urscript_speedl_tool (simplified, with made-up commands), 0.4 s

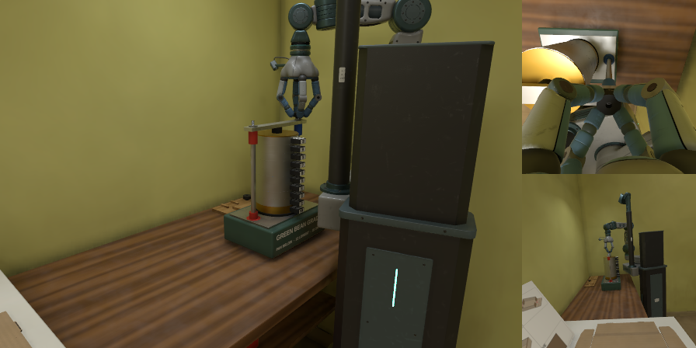R 113 107 1110, 0 100 0, 100 0 8, 24, tips 0 -22 157, 22 0 157, 0 21 158, -21 0 157. Base. Camera 478, 0 26 97, 100 0 0

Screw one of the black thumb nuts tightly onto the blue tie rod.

speedl(in_tool([0.002, -0.001, -0.002, -0.01, 0.00, -0.66]), a=5)
rq_move(209)
set_thumb([0.000, -0.050, 0.021])
set_index([0.066, 0.000, 0.031])
set_middle([0.000, 0.071, 0.036])
set_ring([-0.063, 0.000, 0.030])
set_base([0.000, 0.000, 0.000])
